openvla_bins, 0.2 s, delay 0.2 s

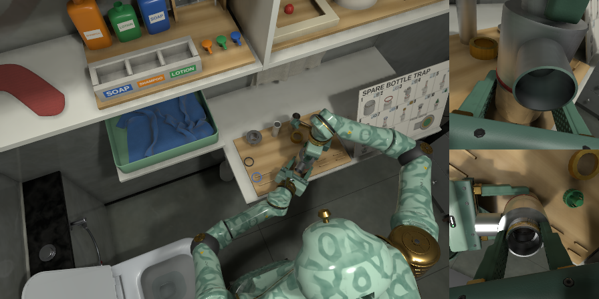R 301 14 1053, 1 43 90, 36 -84 40, 39. L 299 59 1135, 56 -62 56, 82 52 -25, 62. Base. Camera 1898, -1 -43 -90

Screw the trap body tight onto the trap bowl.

128 128 127 129 102 73 125 128 128 128 128 128 128 120 128 128 128
